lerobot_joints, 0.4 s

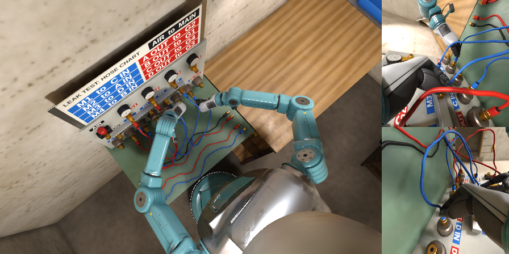R joints 43 49 -61 92 74 -26 -77, 543 -203 939, 69 -1 -72, 2 100 0, 0, tips 12 41 125, 17 51 125, 6 44 64. L joints 62 7 -61 77 48 -58 -38, 564 -63 1037, 50 5 -87, -8 100 1, 0, tips 14 -37 125, 18 -51 126, 7 -45 62. Torso joints 411. Base. Camera 236 106 2104, 19 -16 -97, -64 -77 0
{"right_j1.pos": 42.7, "right_j2.pos": 49.0, "right_j3.pos": -60.5, "right_j4.pos": 92.4, "right_j5.pos": 74.4, "right_j6.pos": -26.3, "right_j7.pos": -77.2, "right_grip.pos": 0, "right_thumb_x.pos": 12.2, "right_thumb_y.pos": 40.7, "right_thumb_z.pos": 125.3, "right_index_x.pos": 16.6, "right_index_y.pos": 51.0, "right_index_z.pos": 125.5, "right_middle_x.pos": 6.5, "right_middle_y.pos": 44.3, "right_middle_z.pos": 64.4, "left_j1.pos": 61.6, "left_j2.pos": 6.8, "left_j3.pos": -60.5, "left_j4.pos": 76.9, "left_j5.pos": 48.0, "left_j6.pos": -58.0, "left_j7.pos": -37.9, "left_grip.pos": 0, "left_thumb_x.pos": 14.0, "left_thumb_y.pos": -37.5, "left_thumb_z.pos": 125.1, "left_index_x.pos": 18.1, "left_index_y.pos": -51.0, "left_index_z.pos": 125.6, "left_middle_x.pos": 6.6, "left_middle_y.pos": -45.0, "left_middle_z.pos": 62.3, "t1.pos": 411.1, "forward.pos": 0.0, "left.pos": 0.0, "turn_left.pos": 0.0}

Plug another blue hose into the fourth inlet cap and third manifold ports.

{"right_j1.pos": 43.1, "right_j2.pos": 48.4, "right_j3.pos": -60.8, "right_j4.pos": 91.5, "right_j5.pos": 75.5, "right_j6.pos": -26.8, "right_j7.pos": -78.3, "right_grip.pos": 15, "right_thumb_x.pos": 16.5, "right_thumb_y.pos": 25.4, "right_thumb_z.pos": 124.1, "right_index_x.pos": 15.6, "right_index_y.pos": 68.0, "right_index_z.pos": 125.1, "right_middle_x.pos": 6.5, "right_middle_y.pos": 43.2, "right_middle_z.pos": 74.0, "left_j1.pos": 63.5, "left_j2.pos": 5.2, "left_j3.pos": -59.5, "left_j4.pos": 69.5, "left_j5.pos": 50.4, "left_j6.pos": -55.1, "left_j7.pos": -43.2, "left_grip.pos": 0, "left_thumb_x.pos": 20.1, "left_thumb_y.pos": -76.5, "left_thumb_z.pos": 105.1, "left_index_x.pos": 24.0, "left_index_y.pos": -16.0, "left_index_z.pos": 104.3, "left_middle_x.pos": 6.6, "left_middle_y.pos": -45.0, "left_middle_z.pos": 62.2, "t1.pos": 411.3, "forward.pos": -0.2, "left.pos": -0.1, "turn_left.pos": 0.0}
